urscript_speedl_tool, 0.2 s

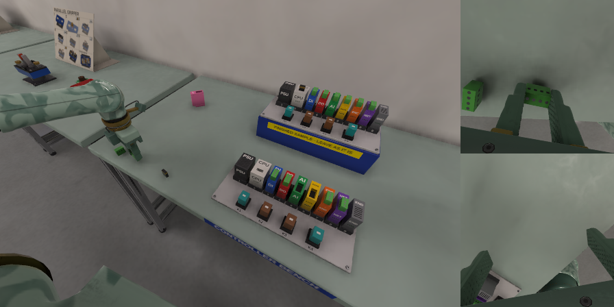R 573 231 88, 0 100 0, 40 0 -92, 110. L -317 453 427, -1 100 0, 76 0 -65, 27. Base. Head 22 47. Camera 482, 0 73 69, 100 0 0

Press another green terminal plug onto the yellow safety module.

speedl(in_tool([0.000, 0.000, 0.000, 0.00, 0.00, 0.00]), a=5) # right
rq_move(0) # right
speedl(in_tool([0.008, 0.030, -0.159, -0.03, 0.02, 0.09]), a=5) # left
rq_move(255) # left
set_base([0.000, 0.000, 0.00])
set_head([0.00, 0.00])
